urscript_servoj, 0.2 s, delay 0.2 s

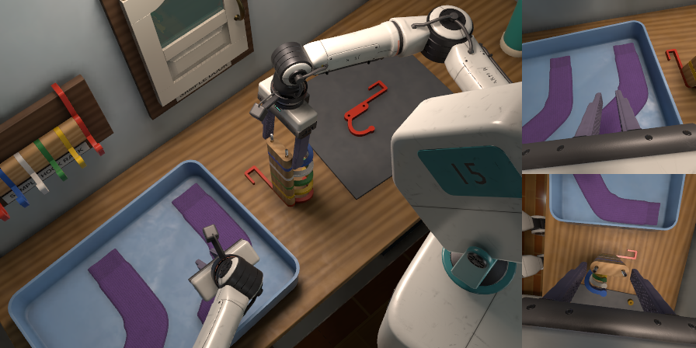R joints 95 33 -87 88 -83 89 -19, 515 -128 226, 4 13 -99, 96 -27 0, 89. L joints 94 48 -107 121 -129 61 71, 518 148 146, 55 -15 -82, -26 -97 0, 27. Torso joints 398. Base. Camera 98 384 1331, 33 -34 -88, -81 -59 -8
servoj([1.6620, 0.5827, -1.5139, 1.5397, -1.4553, 1.5514, -0.3301]) # right
rq_move(78) # right
servoj([1.6382, 0.8373, -1.8725, 2.1102, -2.2553, 1.0627, 1.2376]) # left
rq_move(201) # left
set_torso([0.398])
set_base([0.000, 0.000, 0.0000])

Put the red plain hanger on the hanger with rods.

servoj([1.6565, 0.8855, -1.4975, 1.7562, -1.4928, 1.5270, -0.1573]) # right
rq_move(157) # right
set_base([0.000, 0.000, -0.0001])
